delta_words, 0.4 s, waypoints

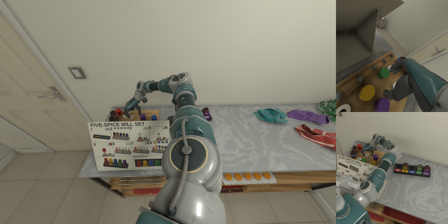R -243 586 558, 2 100 -2, -94 1 -35, 56, tips 15 11 124, 24 83 126, 7 82 126, -10 40 66, -22 39 60. Base. Head -70 45. Camera 707, 0 71 71, 100 0 0

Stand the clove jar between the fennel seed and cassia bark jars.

R right 3 up 1 open 1t500500500i500500500m500499500r500499499l500500500 B522509499 E504500
